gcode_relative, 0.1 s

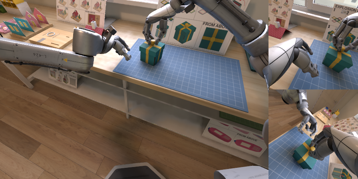R 642 -141 106, -2 3 -100, 38 92 2, 13, tips 16 35 134, 25 64 135, 6 65 136, -11 58 132. L 639 -34 50, 4 -71 -70, -100 -6 0, 24, tips 15 -23 122, 17 -79 124, 7 -47 80, -11 -44 71. Base. Head -5 51. Camera 131 -8 397, 63 -6 -77, -9 -100 0

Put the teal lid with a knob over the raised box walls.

T1 G91 G1 X0.1 Y0.0 Z1.8 A0.0 B0.0 C0.0 S10.8
T1 M100 (thumb) 1.5 -4.6 1.0
T1 M100 (index) 0.1 2.5 0.5
T1 M100 (middle) 0.0 2.5 0.5
T2 G91 G1 X0.0 Y0.0 Z0.0 A0.0 B0.0 C0.0 S23.6
